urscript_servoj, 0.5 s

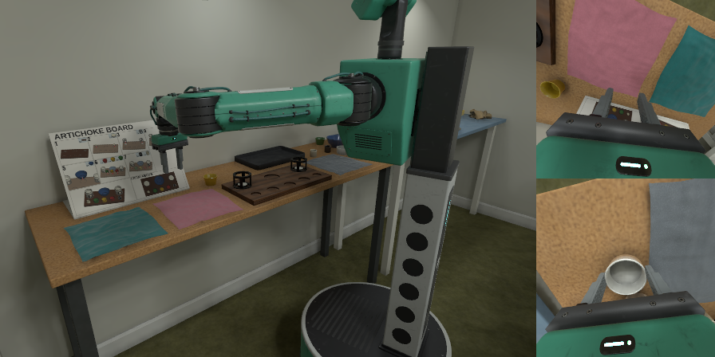R joints 75 104 -105 125 75 -64 40, 303 -531 34, -1 0 -100, 29 96 0, 71. L joints 88 56 -93 88 89 -85 23, 635 396 145, 0 0 -100, 15 99 0, 46. Torso joints 632. Base. Camera -270 1142 523, 53 -77 -35, -83 -56 -1
servoj([1.3123, 1.8222, -1.8363, 2.1741, 1.3145, -1.1180, 0.7011]) # right
rq_move(91) # right
servoj([1.5361, 0.9849, -1.6266, 1.5342, 1.5548, -1.4814, 0.4042]) # left
rq_move(149) # left
set_torso([0.632])
set_base([0.000, 0.000, 0.0000])

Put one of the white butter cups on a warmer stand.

servoj([1.3599, 1.8615, -1.7850, 2.2084, 1.3626, -1.2083, 0.6767]) # right
rq_move(105) # right
servoj([1.5363, 0.9858, -1.6265, 1.5353, 1.5546, -1.4812, 0.4046]) # left
set_base([0.000, 0.000, -0.0001])
